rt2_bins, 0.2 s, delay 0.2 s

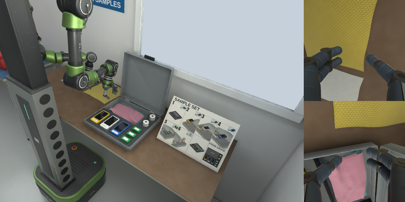R 339 -176 99, 25 -1 -97, 97 0 25, 46, tips 0 -32 146, 12 30 147, -12 31 147. L 341 19 100, 25 -1 -97, -97 1 -25, 45, tips 0 31 146, 12 -31 147, -12 -31 147. Base. Camera -579 -1056 982, 70 40 -59, 55 -83 9

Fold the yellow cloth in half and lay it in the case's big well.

0 129 131 128 128 128 128 162 128 128 128 128 128 128 128 128 128 129 131 128 128 128 128 163 128 128 128 128 128 128 128 128 128 128 128 128
